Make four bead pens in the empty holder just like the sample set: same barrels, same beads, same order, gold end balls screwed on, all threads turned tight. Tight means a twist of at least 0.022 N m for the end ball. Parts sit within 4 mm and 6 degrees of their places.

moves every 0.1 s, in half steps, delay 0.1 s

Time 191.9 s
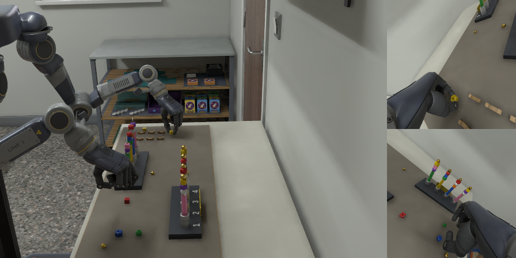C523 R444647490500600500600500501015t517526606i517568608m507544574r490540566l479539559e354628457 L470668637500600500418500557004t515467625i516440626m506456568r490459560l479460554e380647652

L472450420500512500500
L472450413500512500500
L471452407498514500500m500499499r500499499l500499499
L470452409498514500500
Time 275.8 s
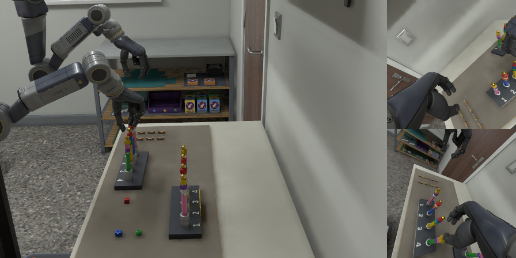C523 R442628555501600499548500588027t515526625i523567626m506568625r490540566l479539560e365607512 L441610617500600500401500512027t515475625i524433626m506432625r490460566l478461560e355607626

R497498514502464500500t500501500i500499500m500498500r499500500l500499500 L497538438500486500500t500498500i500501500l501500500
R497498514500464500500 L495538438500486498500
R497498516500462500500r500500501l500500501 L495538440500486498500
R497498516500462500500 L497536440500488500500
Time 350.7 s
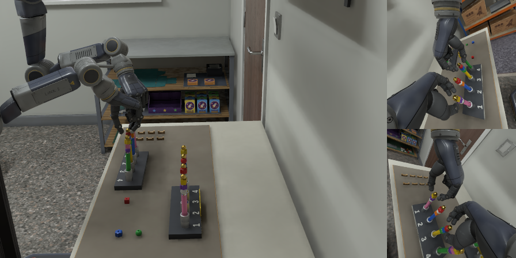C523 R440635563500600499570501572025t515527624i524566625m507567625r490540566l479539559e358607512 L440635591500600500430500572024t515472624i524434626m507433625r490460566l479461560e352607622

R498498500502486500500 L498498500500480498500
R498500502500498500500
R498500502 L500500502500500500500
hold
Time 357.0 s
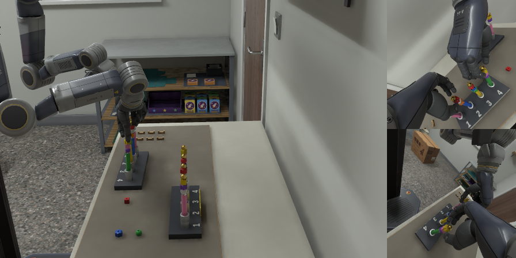C523 R442634548500600500454500589025t515527624i524566625m507567625r490540566l479539559e392595492 L441635577499600500400499504024t515473624i524433626m506434625r490460566l479461559e357607626

R500498502500432500500 L500498502502432498500e589492527
R498498502500468500500 L500496500500464498500
R496498499500492500500 L498498500
hold
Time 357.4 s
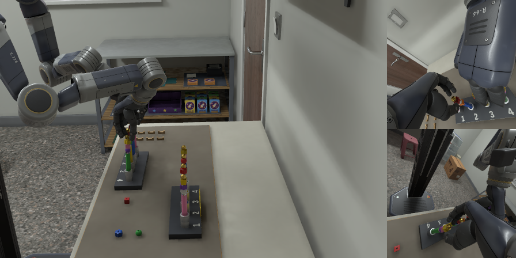C523 R443634548500600500429500570025t515527624i524566625m507567625r490540566l479539559e400590493 L442634577500600500404500472024t515473624i524433626m506434625r490460566l479461559e368606629

hold
hold
L500500502
R500500502 L501500504
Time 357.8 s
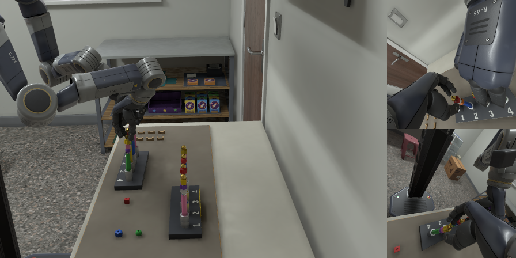C523 R442634548500600500429500570025t515527624i524566625m507567625r490540566l479539559e400590493 L442634577500600500404500472024t515473624i524433626m506434625r490460566l479461559e368606629

R500500502
hold
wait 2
Rt500504500i500496500m500496500 Lt500495500i500506500m500504500
hold
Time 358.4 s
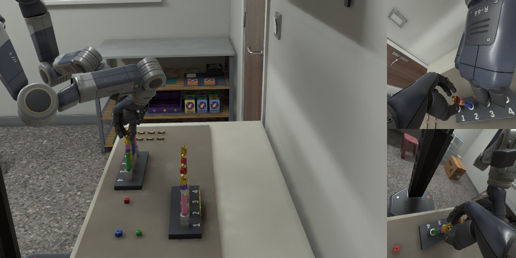C523 R443634549500600500429500570025t515527624i524566625m507567625r490540566l479539559e400590494 L442634578500600500404500472024t515473624i524433626m506434625r490460566l479461559e368606629

R500500502t500504500i500496500m500496500 Li499506500m500505500
Rt500503500i500495500m500496500 Lt500496500i499507499m500505500
R498498502t500503500m500496500 Lt500496500i500506500m500505500
Rt500503500i500495500m500496500 Lt500496500i500506500m500505500
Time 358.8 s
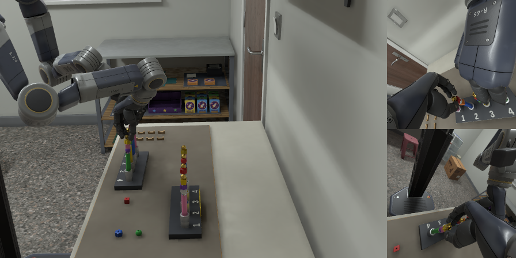C523 R443634549500600500429500570014t515532624i524560625m507561625r490540566l479539559e400590494 L442634578500600500404500472011t515467624i523442625m506440625r490460566l479461559e368606629

Rt500503500i500495500m500495500 Lt500501500i500501500m500505500
Rt500504500i500495500m500495500 Li500499499m500502500
Rt500499500i499500500m500495500 Lt500494498i499504499m500501499
Rm500495500 Lt501486496i499507498m500502498r500499498l500500497
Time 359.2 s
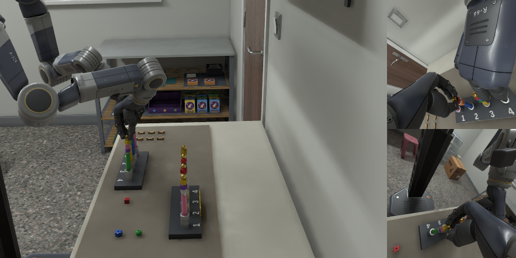C523 R443634549500600500429500570008t515534625i524556626m507556625r490540566l479539559e400590494 L442634578500600500404500472009t515468625i524443625m506444626r490460566l479461559e368606629

Rt500504499i499497499m500499499 Lt501489498i499506499m500501499r500500497
Rt501510497i499493498m499499498r500500498l500500499 Lt501490497i499505498m500504498l501500497
Rt501511497r500500497l500500497 Li499505498m500505498r500500497l501499498
Rt501511497m499498499 Lr500500497l501499498
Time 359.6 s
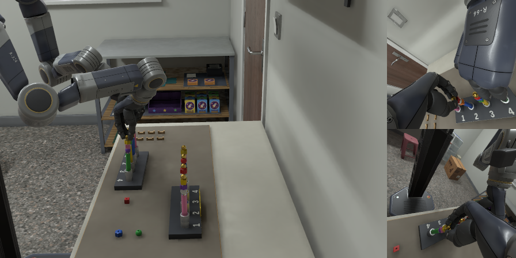C523 R443634549500600500429500570006t515534624i524556626m506554624r490540565l479539559e400590494 L442634578500600500404500472005t515464624i524445626m506442625r490460563l479461556e368606629

Ri499493498m500497499r500500497 Lt501491497l500500498
Rr500500497l501501498 Lt501490497i498505498r500500497l500500498
R494500499500508500500l501501498 L496500499500506500500l500500498
R488500500500520500500r500500497l501501498 L491500494500520500500r500499497l500499498
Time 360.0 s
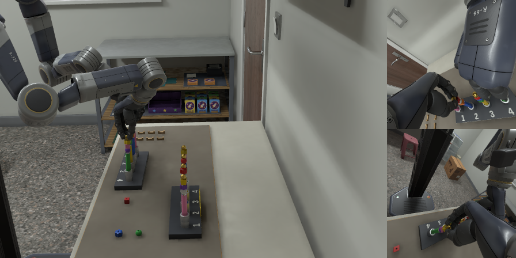C523 R443634549500600500429500571005t515535624i525556626m506554624r490540561l479540556e399590493 L442634578500600500404500473005t515464624i524446625m507443625r490460560l479460554e367606629

R486500499500538500500i498493497r500500497l500500498 L489500494500540500500m499505497l500499498
R492500499500562500500t501511497i498493497l500500498 L493500497500562500500
R496500499500578500500i498492497m500497499r500501498l500500498 L496500499500578500500t501487496i499507498m499506498r500499499l500499499
R498500500500584500500t503513496l500501498 L500500502500584498500i499507497m500505498l500499499
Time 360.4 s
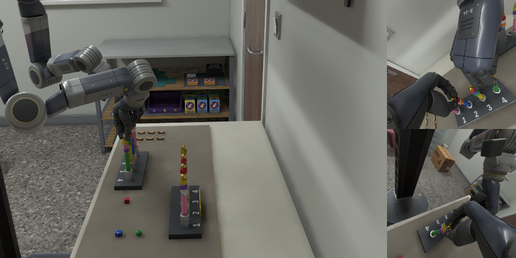C523 R441634548500600500460500592004t514535624i524555625m506554624r491540558l479540553e386598493 L440635576499600500400499510005t515464624i523445625m506444624r490459557l478459552e354607625

R498500502500584500500t503514495i498491497m500496498r499501499e412538526 L500500502498584498500r500499499
R498502502500586500500r499501499 L500500502500586500500i498507497r500499499
R500502502498590500500t503513496l500501499 L500500502500590500500
R500500502498590500500r500501499 L500500502498594500500
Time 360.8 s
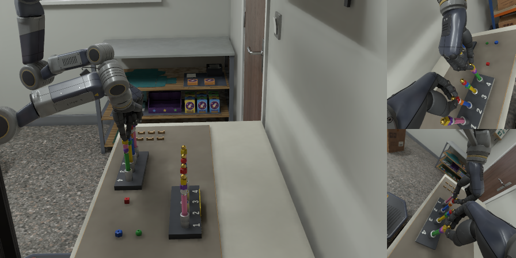C523 R441634548500600501525500597004t514536624i525555626m506554624r490541557l479541552e365606503 L441635576500600501427499568004t516464624i524446625m506444624r490458556l478458551e358607627

R498500502498590500500 L497500504498594500500
R498500502498592500500 L498500502500592500500e600472566
R496500499498592500500t504513496i497491496r500502499 L498500502502592500500
R496502499498590500500 L498500502502594500500
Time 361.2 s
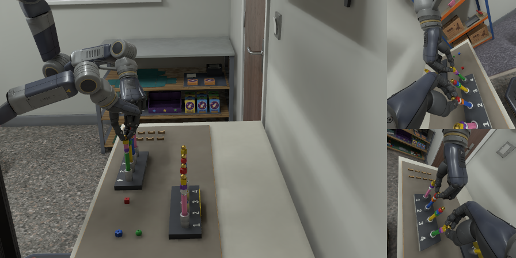C523 R441634548499600500582500558004t514536624i525555626m506554624r490542556l478542551e348606521 L441635577500600500488500599004t516464624i524445625m506444624r490458556l478458551e379601640

R498502502498588500500e465492534 L498500500500592502500
R498500502498580500500 L498500500500582502500
R498500502498572500500 L498500500500572500500
R496502501498566500500e527508485 L498500500500566500500
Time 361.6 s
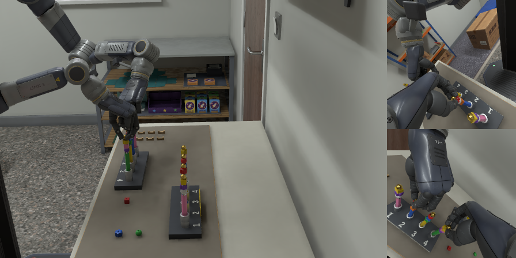C523 R441634549499600500600501497004t515536624i524555625m506554624r490543556l478542551e344605524 L441635577500600500552500586004t516464624i524445625m506444624r490458556l478458551e398592641

R496502497500558500500e516500521 L498500500500558500500
R496502497500552500500 L498500500500552500500t500489497m500504499r499499499
R498500502500550500500 L496500499500548500500t499492497i499506498m500503499
R498500502498536500500 L496500499500536500500
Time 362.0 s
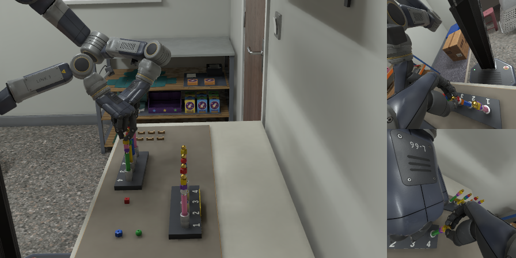C523 R441634548500600500589500455004t515536624i524555625m506554624r490543556l478542551e346604535 L441635577500600500583500556004t516464624i524446625m506444625r490457556l478458551e409585636

L498500500t500491497
R498500500500502500500 Lt500491498
Rt504513496i497489496m500496499
hold
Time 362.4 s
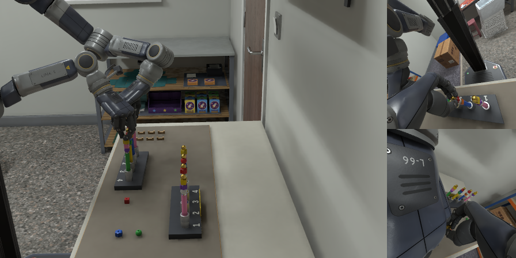C523 R441634549500600500583500445004t515536624i524555625m506554624r490543556l478542551e346603539 L441635577500600500589500546004t515464624i524446625m506444625r490457556l478458551e410584635

hold
hold
R496500499
hold
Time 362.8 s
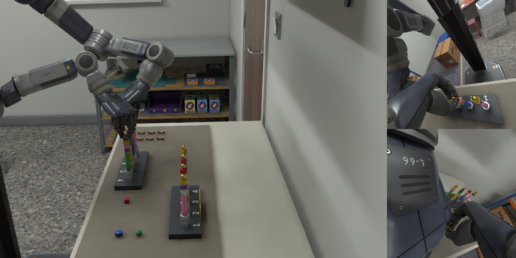C523 R441634549500600500584500445004t515536624i524555626m507554625r490543556l478542551e346603539 L441634577500600500589500546004t515464624i524446625m506444625r490457556l478458551e410584635

hold
hold
R498500498500498500500t503508497i498493497m500498499 L498500500500498500500t500495498i499503499m500502499
R498500498500492500500t500501500i500499500m500499500 L498500500500492500500t500499500i500501500m500501500
